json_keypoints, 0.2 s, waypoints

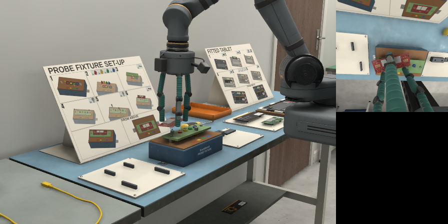R 412 346 116, 1 2 -100, 74 -67 0, 66. Base. Camera -336 1354 429, 59 -77 -23, -79 -61 1
{"arm": {"points": [410.6, 344.2, 236.5, 380.3, 375.1, 116.6, 443.4, 317.4, 116.3]}, "base": [0.0, 0.0, 0.000]}

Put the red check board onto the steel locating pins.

{"arm": {"points": [390.0, 313.5, 230.5, 367.4, 349.5, 110.7, 412.5, 278.8, 110.3]}}
